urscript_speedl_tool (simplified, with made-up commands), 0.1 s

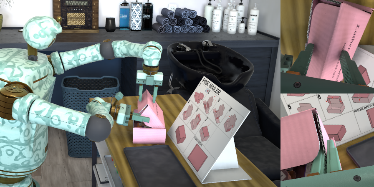R 52 634 1559, 98 18 -2, -3 3 -100, 2. L 54 586 1673, -6 100 1, 100 6 2, 49. Base. Camera 741, 1 32 95, 100 -4 0

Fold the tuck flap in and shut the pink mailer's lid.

right: speedl(in_tool([0.000, 0.000, 0.000, 0.00, 0.00, 0.00]), a=5)
right: rq_move(255)
left: speedl(in_tool([0.003, -0.001, -0.003, -0.13, 0.02, 0.00]), a=5)
left: rq_move(158)
set_base([0.000, 0.000, 0.00])
